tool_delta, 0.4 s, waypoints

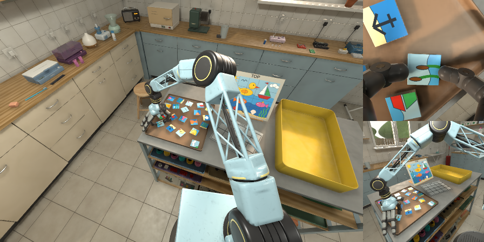R -149 828 645, 6 97 -24, -92 -4 -38, 41, tips 0 -33 158, 30 122 159, 0 32 161, -30 122 159. Base. Camera 844, 0 78 63, 100 0 0

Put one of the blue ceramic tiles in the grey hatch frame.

R502500493500500500485t500502500i500495504m500497499r500494505 B500500500
